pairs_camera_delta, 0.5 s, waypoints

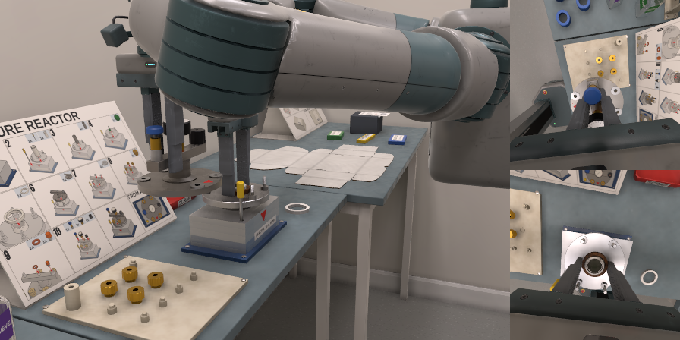R -38 30 1021, 2 96 26, 41 -25 88, 56. L -137 -11 787, 2 96 27, -91 -10 40, 22. Base. Camera 414, -2 -96 -27

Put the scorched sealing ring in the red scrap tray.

R: position x=-8 y=-57 z=+2 rotation rx=+0.6 ry=+3.9 rz=+1.2 grip=-10 | L: position x=+0 y=-4 z=-1 rotation rx=+0.7 ry=+0.1 rz=-0.3 grip=-21 | base forward=+0 left=+0 turn_left=+0.0
